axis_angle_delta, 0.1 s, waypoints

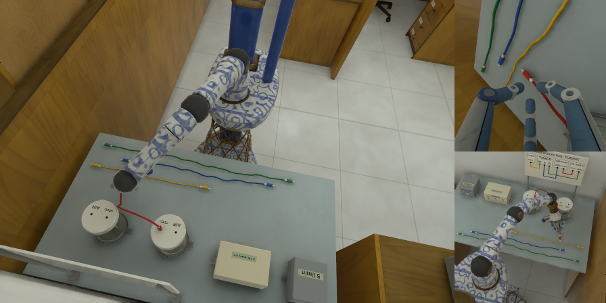R 556 -347 74, -34 -36 -87, 92 9 -39, 25, tips 0 -20 146, 18 10 147, -18 11 146. Base. Camera 951 82 1102, -52 -4 -85, -19 98 7

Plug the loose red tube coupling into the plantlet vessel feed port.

position: -0.3 -0.4 -0.2; rotation: -0.36 0.92 0.17 0.9; gripper: 2.6; thumb: 0.0 0.0 0.0; index: 0.0 0.0 0.0; middle: 0.0 0.0 0.0
base: 0.0 0.0 0.0
